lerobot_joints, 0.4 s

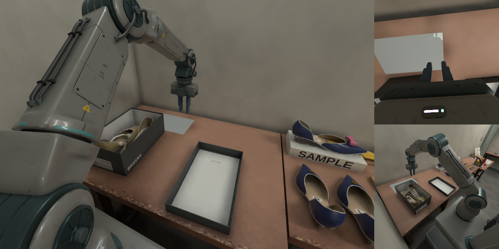R joints -21 49 -21 71 18 63 -4, 681 101 95, -1 0 -100, 4 -100 0, 24. Torso joints 458. Base. Camera 43 -219 449, 77 37 -52, 44 -90 1
{"j1.pos": -20.8, "j2.pos": 49.5, "j3.pos": -20.8, "j4.pos": 71.2, "j5.pos": 17.6, "j6.pos": 63.1, "j7.pos": -3.9, "grip.pos": 22, "t1.pos": 458.2, "forward.pos": 0.0, "left.pos": 0.0, "turn_left.pos": 0.0}

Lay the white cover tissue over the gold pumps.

{"j1.pos": -20.6, "j2.pos": 50.7, "j3.pos": -20.3, "j4.pos": 71.9, "j5.pos": 17.9, "j6.pos": 60.9, "j7.pos": -3.9, "grip.pos": 22, "t1.pos": 458.2, "forward.pos": 0.0, "left.pos": 0.0, "turn_left.pos": 0.0}
